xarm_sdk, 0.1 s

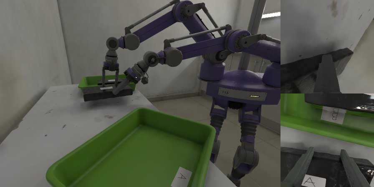R 378 -693 71, 7 -13 -99, -75 64 -14, 61. L 465 -583 79, 41 -62 -67, 78 -14 61, 0. Camera 1001 -160 313, -83 -44 -34, -47 89 -1
right.set_servo_cartesian([377.5, -693.5, 70.9, -171.9, -2.8, -130.8])
right.set_gripper_position(645)
left.set_servo_cartesian([465.0, -583.2, 79.0, 137.8, 25.3, 58.4])
left.set_gripper_position(0)

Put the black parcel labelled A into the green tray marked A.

right.set_servo_cartesian([387.0, -683.0, 72.6, -171.8, -1.9, -130.1])
right.set_gripper_position(642)
left.set_servo_cartesian([457.5, -589.5, 82.5, 137.7, 26.7, 57.1])
left.set_gripper_position(2)
